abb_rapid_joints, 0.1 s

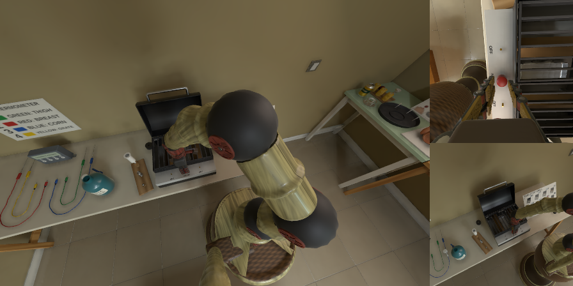R joints -33 -5 45 104 0 36 -55, 394 236 177, -1 0 -100, 100 -5 -1, 33. Torso joints 328. Base. Camera 41 173 945, 51 -17 -85, -31 -95 0
MoveAbsJ [-32.7,-5.0,44.8,104.3,0.5,36.1,-54.8], vmax, fine, tool0;
g_MoveTo 33.3;
Set_torso [327.7];
Set_base [0.0,0.0,0.0];

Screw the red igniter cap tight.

MoveAbsJ [-33.0,-4.8,44.6,104.3,0.1,36.2,-83.4], vmax, fine, tool0;
g_MoveTo 39.3;
Set_base [0.0,-0.1,0.0];
